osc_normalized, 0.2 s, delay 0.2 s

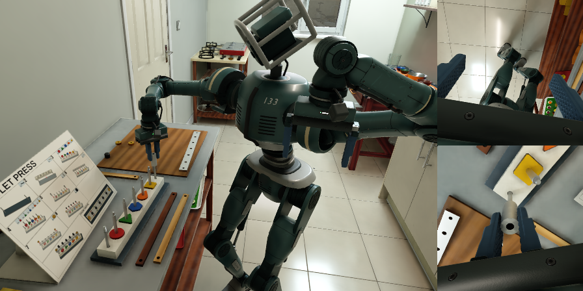R 355 -291 149, 0 0 -100, 100 -6 0, 20. L 336 351 424, 0 0 -100, 50 -86 0, 110. Base. Camera 874 621 740, -61 -64 -47, -74 68 3

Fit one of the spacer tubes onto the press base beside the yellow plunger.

[0.000, 0.000, 0.012, 0.000, 0.000, 0.000, 1.00, 0.000, 0.000, 0.000, 0.000, 0.000, 0.000, -1.00, 0.000, 0.000, 0.000]
